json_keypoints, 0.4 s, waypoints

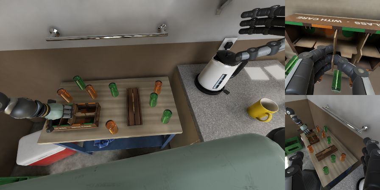R 353 -326 544, 57 69 -44, 79 -61 7, 126, tips 0 -75 145, 23 74 147, 0 74 147, -23 74 147. L 467 341 111, 30 -18 -94, 15 98 -14, 0, tips 0 9 144, 23 -6 146, 0 -6 146, -23 -6 146. Base. Camera 122 -13 707, 55 -10 -83, -19 -98 0
{"right": {"points": [284.8, -409.5, 597.0, 295.4, -281.8, 539.5, 411.0, -370.6, 549.1], "thumb": [0.0, -75.4, 145.1], "index": [23.0, 73.7, 146.7], "middle": [0.0, 73.7, 146.7], "ring": [-23.0, 73.7, 146.7]}, "left": {"points": [430.9, 362.6, 222.9, 468.8, 350.6, 109.2, 465.9, 331.0, 112.0], "thumb": [0.0, 8.9, 144.1], "index": [23.0, -5.6, 146.2], "middle": [0.0, -5.6, 146.4], "ring": [-23.0, -6.2, 145.7]}, "base": [0.0, 0.0, 0.000]}

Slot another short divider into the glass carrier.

{"right": {"points": [284.7, -409.1, 597.2, 295.4, -281.4, 539.7, 410.9, -370.2, 549.4], "thumb": [0.0, -75.3, 145.1], "index": [23.0, 73.6, 146.8], "middle": [0.0, 73.6, 146.8], "ring": [-23.0, 73.6, 146.8]}, "left": {"points": [430.1, 362.4, 211.8, 468.7, 350.7, 98.3, 465.7, 330.7, 101.2], "thumb": [0.0, -14.8, 130.3], "index": [23.0, 5.9, 140.4], "middle": [0.0, 7.5, 139.8], "ring": [-23.0, 4.6, 140.9]}, "base": [0.0, 0.1, 0.000]}
